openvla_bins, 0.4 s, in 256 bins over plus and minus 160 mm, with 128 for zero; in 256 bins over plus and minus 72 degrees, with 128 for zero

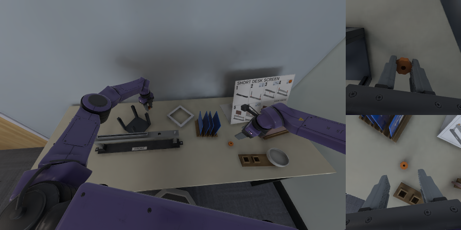R 355 91 603, -5 43 90, 73 -60 32, 56. L -179 -55 866, 0 61 79, 64 -61 47, 28. Base. Camera 707, 0 -61 -79

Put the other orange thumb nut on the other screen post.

129 136 141 124 114 103 152 128 128 128 128 128 128 49 128 128 128
